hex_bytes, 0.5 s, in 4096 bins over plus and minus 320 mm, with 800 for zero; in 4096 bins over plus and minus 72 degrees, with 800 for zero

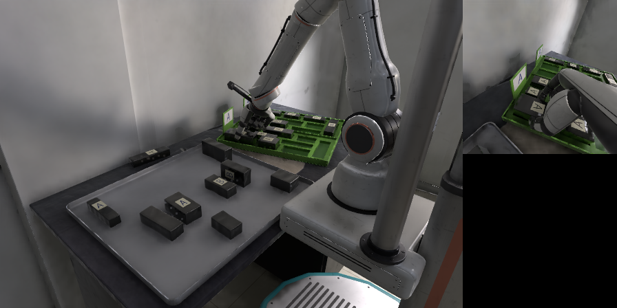R 40 522 1184, -40 90 18, 41 0 91, 31, tips 22 29 176, 21 101 178, 9 64 89, -14 61 80, -31 59 72. Camera 573, 0 46 89, 100 0 0

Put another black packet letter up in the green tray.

7F37FA811800800800E237FB8077FF800800800800800800800800800800800800
